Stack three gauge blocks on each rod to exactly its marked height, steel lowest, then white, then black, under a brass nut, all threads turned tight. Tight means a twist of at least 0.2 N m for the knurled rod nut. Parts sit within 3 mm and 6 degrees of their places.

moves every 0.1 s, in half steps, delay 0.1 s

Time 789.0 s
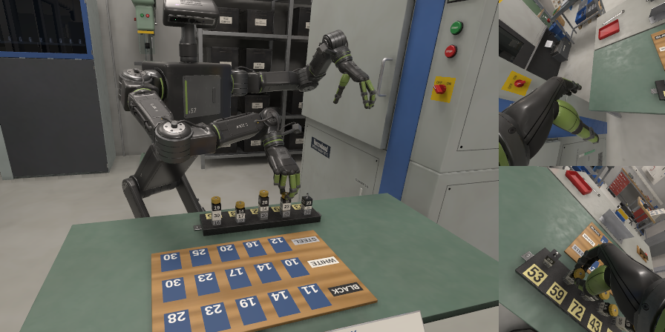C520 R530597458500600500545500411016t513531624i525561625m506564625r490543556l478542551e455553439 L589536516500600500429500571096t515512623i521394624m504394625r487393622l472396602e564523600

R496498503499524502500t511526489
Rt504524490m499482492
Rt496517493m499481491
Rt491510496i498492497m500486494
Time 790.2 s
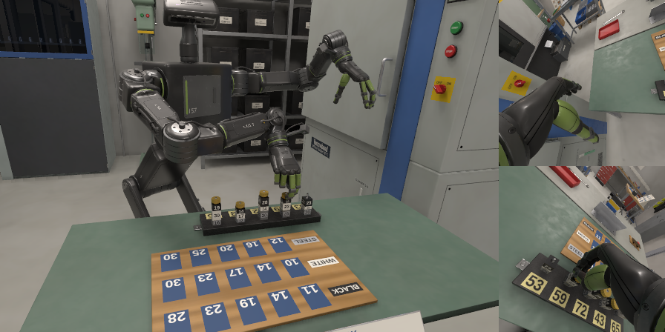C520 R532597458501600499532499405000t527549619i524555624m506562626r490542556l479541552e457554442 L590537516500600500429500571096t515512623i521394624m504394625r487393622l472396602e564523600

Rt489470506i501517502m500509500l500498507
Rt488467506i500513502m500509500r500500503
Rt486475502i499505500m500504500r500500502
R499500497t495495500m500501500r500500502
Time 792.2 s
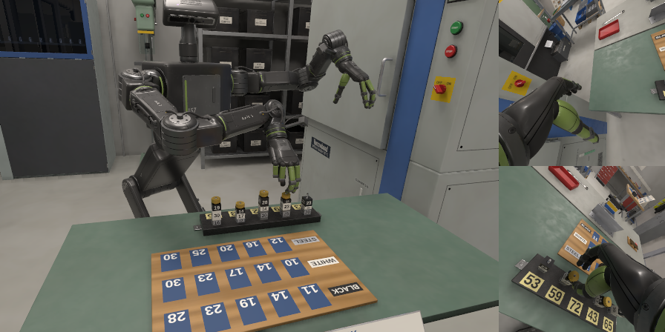C520 R530590458500600500533500406034t515523624i524572626m506571625r490540566l479539559e458548440 L589536516500600500429500571096t515512623i521394624m504394625r487393622l472396602e564523600

hold
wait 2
R492484494e497482492
R484470483e490456480
R462468459e462442459
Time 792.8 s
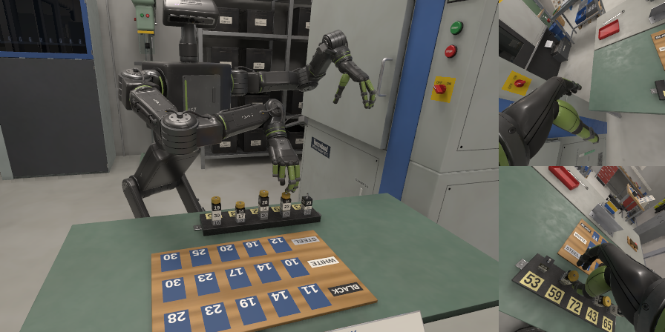C520 R530589457500600500533500406034t515522624i524572626m506571625r490540566l479539559e458546439 L589537516500600500429500571096t515512623i521394624m504394625r487393622l472396602e564523600

R438474436e435458450
R426484424500502500500e417482451
R423496420e411496459
R423502420e406500465
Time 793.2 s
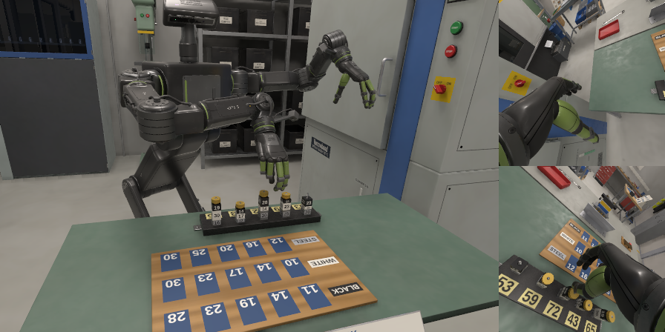C520 R519584445500600500532500405034t515522624i524572626m506571625r490540566l479539559e445538429 L589536516500600500429500571096t515512623i521394624m504394625r487393622l472396602e564523600

R425506421500502500500e403498470
R427510422e402498477
R425512421e405496485
R425514421e402504492
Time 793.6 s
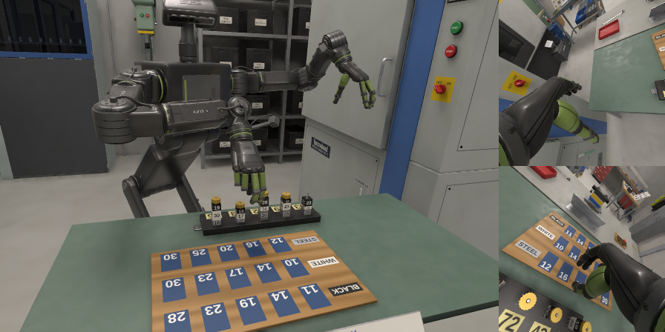C520 R503586428500600500531500405034t515522624i524572626m506571625r490540566l479539559e423537422 L589537516500600500429500571096t515512623i521394624m504394625r487393622l472396602e564523600

R425514421500502500500e407508499
R424514423e415504505
R427516422e418496509
R427518422500502500500
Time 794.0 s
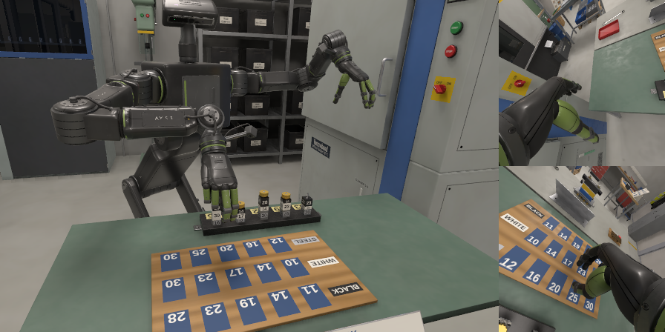C520 R486589410500600500530500405034t515522624i524572626m506571625r490540566l479539559e403538422 L589536516500600500429500571096t515512623i521394624m504394625r487393622l472396602e564523600

R427518422
R426518424
R426518424
R426520424498502499500
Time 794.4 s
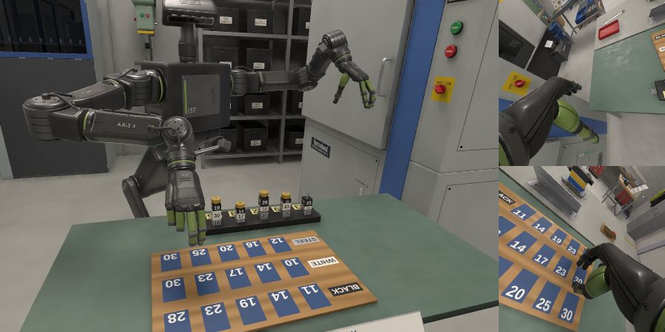C520 R471594393500600500530500405034t515522624i524572626m506571625r490540566l479539559e387537425 L589536516500600500429500571096t515512623i521394624m504394625r487393622l472396602e564523600

R429520423
R429520423500502500500
R428520425
R428520425e480492508
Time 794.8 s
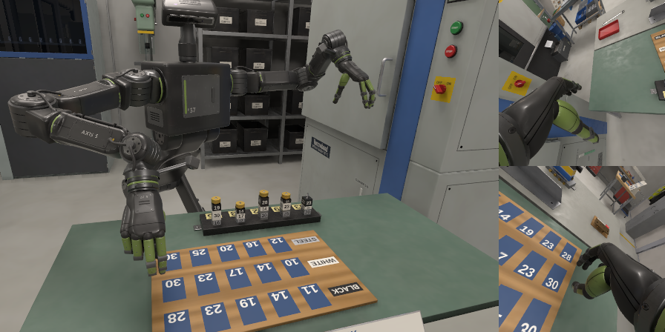C520 R455599376500600500529500404034t515522624i524572626m506571625r490540566l479539559e378536428 L589536516500600500429500571096t515512623i521394624m504394625r487393622l472396602e564523600

R428520425498502499500e488496505
R428520425e494500504
R428522425
R431520426500502500500
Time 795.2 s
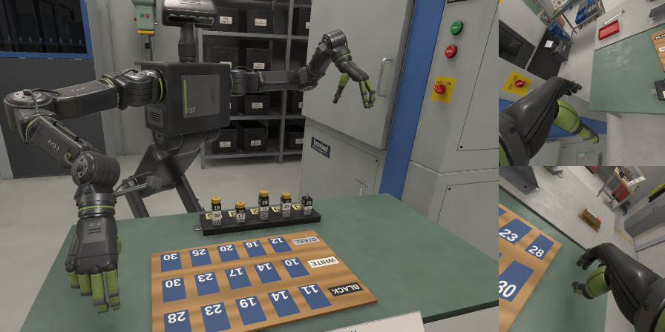C520 R439604359500600500528500404034t515522624i524572626m506571625r490540566l479539559e375536430 L589536516500600500429500571096t515512623i521394624m504394625r487393622l472396602e564523600

R435520433
R449514449
R466508465
R485502486
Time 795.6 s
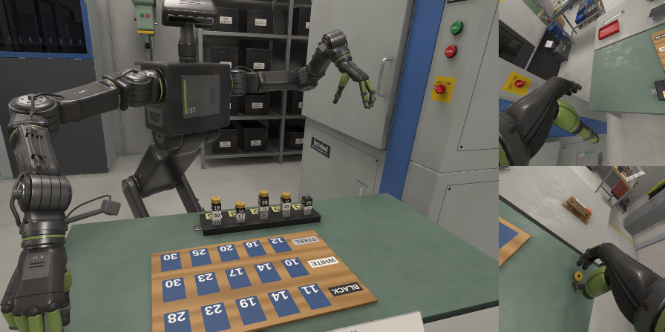C520 R425608344500600501527501404034t515522624i524572626m506571625r490540566l479539559e378538428 L589536516500600500429500571096t515512623i521394624m504394625r487393622l472396602e564523600

hold
hold
hold
hold
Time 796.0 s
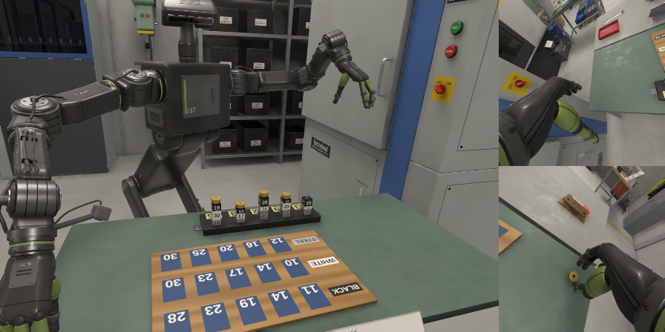C520 R423609342500600500527500404034t515522624i524572626m506571625r490540566l479539559e379539428 L589536516500600500429500571096t515512623i521394624m504394625r487393622l472396602e564523600

R501496503
R503496504
hold
hold
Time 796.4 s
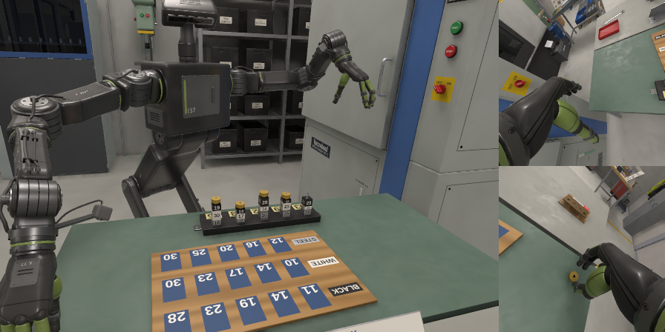C520 R423609342500600500527500404034t515522624i524572626m506571625r490540566l479539559e379539428 L589536516500600500429500571096t515512623i521394624m504394625r487393622l472396602e564523600

R500506500
R500516500
R502524501
R502526501t500505500i500494500m500495500
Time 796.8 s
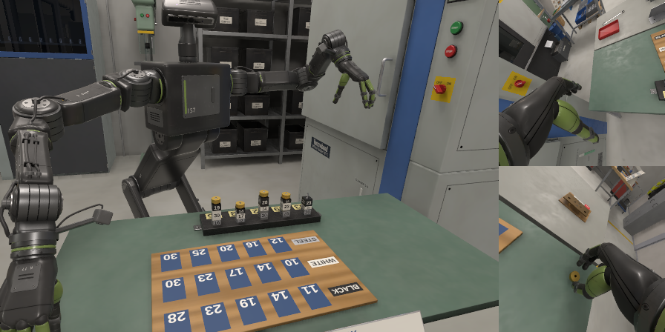C520 R423612342500600500527500404034t515522624i524572626m506571625r490540566l479539559e380539428 L589536516500600500429500571096t515512623i521394624m504394625r487393622l472396602e564523600

R500522500t500510500
R499516502t500506500i500493500m500495500
R501508503t500504500i500494500m500495500
Rt500499500i500498500m500499500
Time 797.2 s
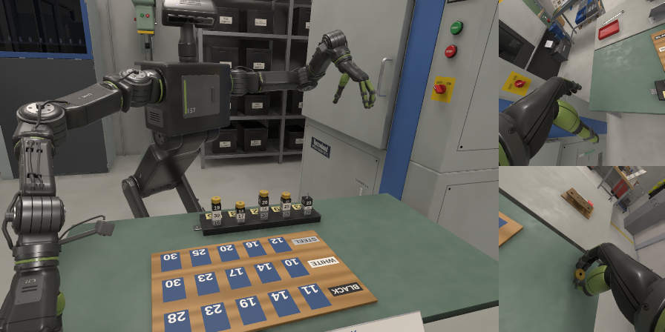C520 R424617342500600500527500404021t515529624i524564626m506567626r490540566l479539559e382542427 L589536516500600500429500571096t515512623i521394624m504394625r487393622l472396602e564523600

Rt501505499i499497499m500497499r500500499
Rt501511497i499496498m500496498r500500497l501500498
Rt501514496i499495498m500495498
Ri499495498r500500497l501501497
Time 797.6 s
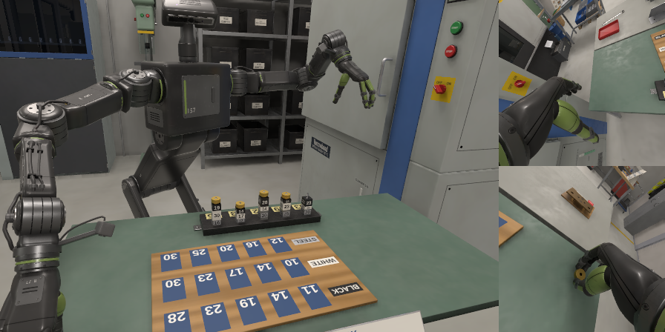C520 R424617342500600500527500404019t515530624i524563625m506565625r490540564l479539558e382542427 L589536516500600500429500571096t515512623i521394624m504394625r487393622l472396602e564523600

Ri499494498m500494498r500500497
Rl500500498
R499494502r500500497l500500498
R501482503l500500498
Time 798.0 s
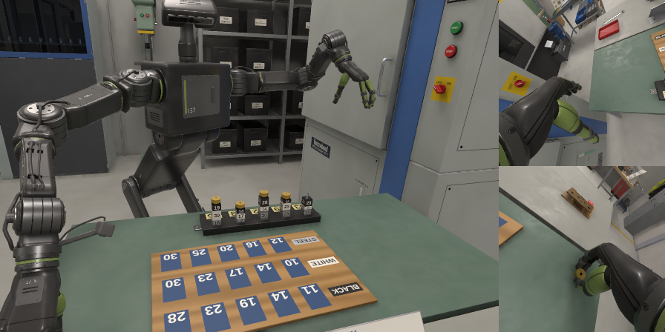C520 R424617342500600500527500404018t515531624i524563625m507566625r491540561l479539555e382542427 L589536516500600500429500571096t515512623i521394624m504394625r487393622l472396602e564523600

R507466508500498500500r500500497l500501498
R526456528500486500500
R545452549500474500500m499493498r499501498l500501498
R560454560498466499500
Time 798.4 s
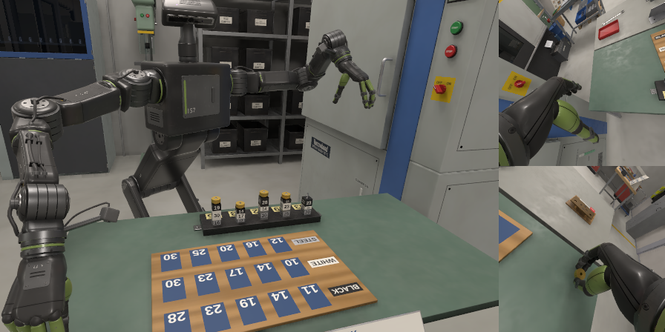C520 R428610346500600500534500406018t515531624i524563625m507566625r491540558l479540553e379540428 L589536516500600500429500571096t515512623i521394624m504394625r487393622l472396602e564523600

R564462565500464500500t501513496i499493498m499492497r500501498l500501498e481480506
R567470568500462500500t501512497i499494499m500494498r500501499e490484502
R569474569500462500500t501513496i499493498m500493497
R569478569500462500500t501515496i499492498m500492497r499502499
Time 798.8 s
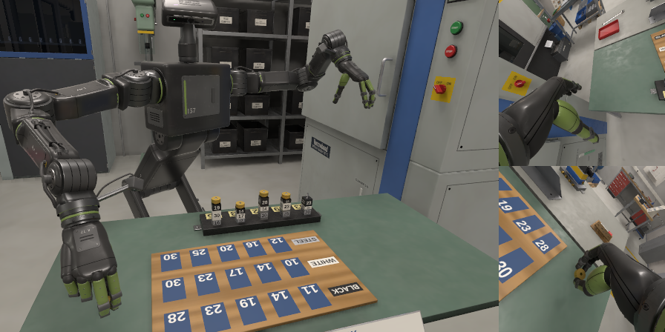C520 R442603359500600499558500418018t515531624i524563625m506565625r490541557l478541551e375536430 L589536516500600500429500571096t515512623i521394624m504394625r487393622l472396602e564523600

R569478569501462498500t501514496i499493498m500493497
R569478569501462498500t501512497i499495499m500494498
R569480569500462500500
R569482569500462500500
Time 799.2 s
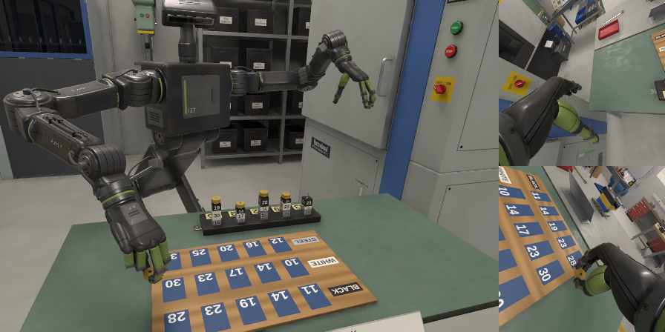C520 R457599374500600500579500438018t515531624i524563625m506565625r490543556l478542551e375535430 L589536516500600500429500571096t515512623i521394624m504394625r487393622l472396602e564523600

R569484569500462500500i499494498
R569484569500464500500t501511497e529498487
R569484569502464501500
R569484569500462500500
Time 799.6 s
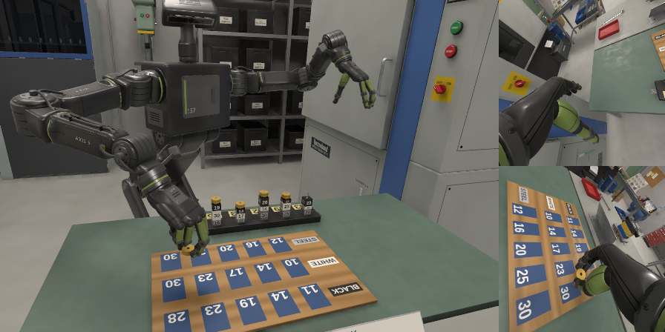C520 R472596389500600499593500463018t515531624i524562625m506565625r490543556l478542551e380536427 L589536516500600500429500571096t515512623i521394624m504394625r487393622l472396602e564523600

R569486569500462500500
R569486569500462500500
R567486568500462500500
R569488569500464500500e557504488
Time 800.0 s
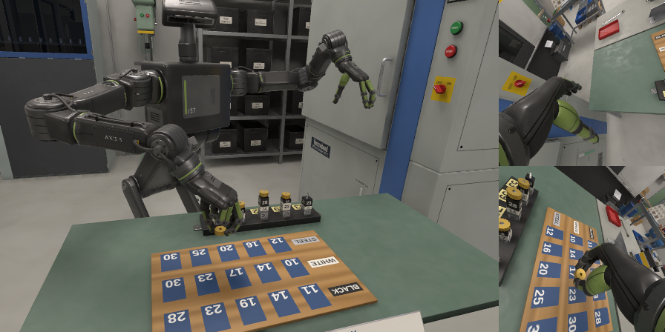C520 R488593404500600499600500491018t515531624i524562625m506565625r490543556l478542551e390537424 L589536516500600500429500571096t515512623i521394624m504394625r487393622l472396602e564523600

R569488569501464498500e563502489
R568490571501462498500
R566490570500462500500
R567490568500464500500
